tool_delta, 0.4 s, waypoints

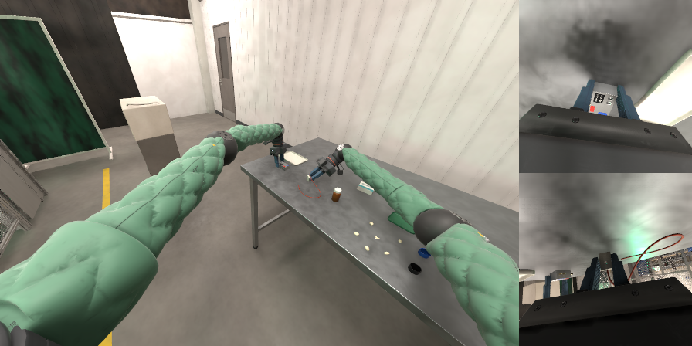R 281 545 776, -74 66 -13, 18 0 -98, 21. L 125 552 933, 13 98 -13, 71 0 71, 39. Camera 570, 0 55 83, 100 0 0

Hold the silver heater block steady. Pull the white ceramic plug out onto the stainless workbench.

R499499502500500500479 L500500500500500500461
